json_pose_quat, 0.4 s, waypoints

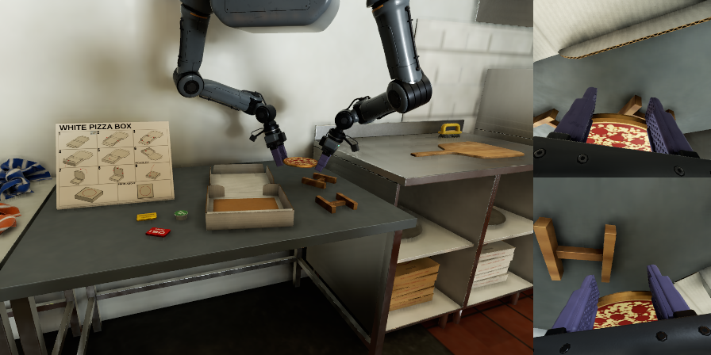R 334 -90 98, 0 37 -93, -100 0 0, 60. L 335 74 98, 0 -38 -93, 100 -1 0, 60. Base. Camera -933 -324 461, 89 33 -31, 35 -94 2
{"right": {"position": [0.334, -0.090, 0.098], "rotation": [0.134, -0.694, 0.695, 0.134], "gripper": 0.060}, "left": {"position": [0.335, 0.074, 0.098], "rotation": [0.134, 0.696, 0.692, -0.137], "gripper": 0.060}, "base": [0.000, 0.000, 0.000]}

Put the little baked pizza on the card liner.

{"right": {"position": [0.334, -0.091, 0.098], "rotation": [0.135, -0.694, 0.695, 0.134]}, "left": {"position": [0.335, 0.073, 0.098]}, "base": [-0.008, -0.004, 0.031]}
